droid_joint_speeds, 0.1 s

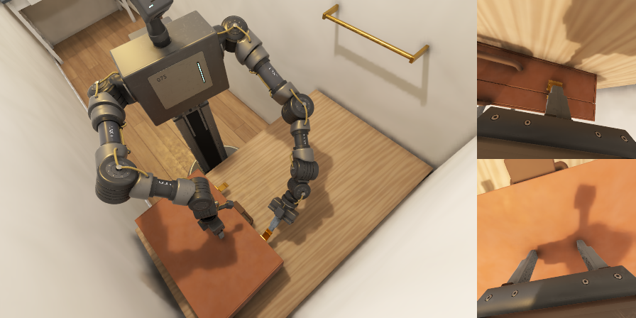R joints 98 12 -128 87 -58 6 -115, 561 -171 924, 5 -9 -99, 98 19 3, 78. L joints 61 15 -80 50 -35 18 44, 669 23 866, 23 -78 -59, 96 29 0, 0. Torso joints 816. Base. Camera 902 -93 1927, -48 14 -87, 49 86 -14

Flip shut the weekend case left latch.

[0.00, 0.00, 0.00, 0.00, 0.00, 0.00, -0.01, 0.29, 0.01, -0.03, 0.02, 0.04, -0.01, -0.06, 0.03, 1.00, 0.000, 0.000, 0.000, 0.00]
